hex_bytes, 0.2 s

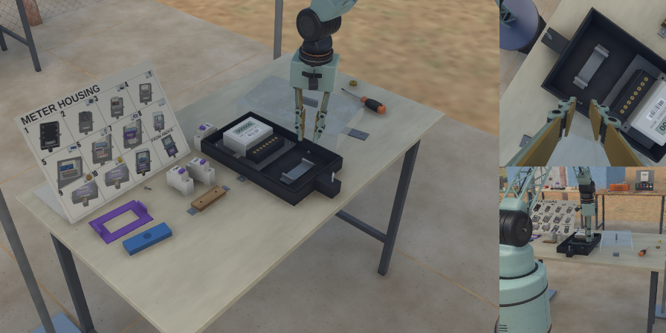R 175 874 1258, 0 100 0, -96 0 27, 31. Camera 966, 0 62 78, 100 0 0

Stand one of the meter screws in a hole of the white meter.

8127F980C7FF7FCB32D2D
